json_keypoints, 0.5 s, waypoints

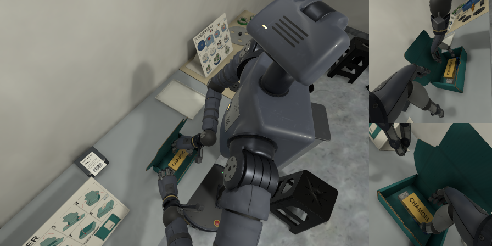R 267 -3 113, 0 1 -100, 100 -2 0, 63, tips 15 8 124, 21 85 125, 4 86 125, -12 86 122, -28 88 109. L 280 187 183, 16 -22 -96, -33 91 -26, 96, tips 15 12 123, 21 -106 124, 4 -107 125, -13 -106 121, -28 -104 103. Base. Camera 219 408 1077, 7 -52 -85, -97 -23 6
{"right": {"points": [267.5, -3.5, 232.7, 225.9, -2.1, 112.8, 308.9, -3.6, 112.7], "thumb": [15.0, 7.5, 124.4], "index": [21.1, 85.3, 125.3], "middle": [3.8, 85.8, 125.1], "ring": [-12.4, 86.1, 121.8], "little": [-27.6, 88.4, 109.5]}, "left": {"points": [260.8, 213.6, 298.6, 260.4, 239.6, 167.9, 298.7, 134.4, 198.3], "thumb": [14.9, 12.4, 122.9], "index": [20.8, -105.7, 124.2], "middle": [3.6, -106.8, 125.4], "ring": [-12.9, -106.2, 121.3], "little": [-27.7, -103.7, 102.6]}, "base": [0.0, 0.0, 0.000]}

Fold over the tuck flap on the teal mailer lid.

{"right": {"points": [253.8, -13.4, 243.9, 213.4, -23.3, 123.9, 294.1, -2.7, 123.9], "thumb": [15.1, 7.0, 124.4], "index": [21.0, 85.3, 125.3], "middle": [3.9, 86.0, 125.1], "ring": [-12.3, 86.3, 121.8], "little": [-27.6, 90.7, 108.6]}, "left": {"points": [240.3, 213.8, 306.5, 235.9, 218.3, 173.3, 294.9, 129.4, 218.9], "thumb": [15.0, 12.5, 123.3], "index": [20.8, -106.0, 124.3], "middle": [3.7, -106.4, 126.0], "ring": [-12.9, -106.4, 121.3], "little": [-27.9, -103.9, 102.3]}}
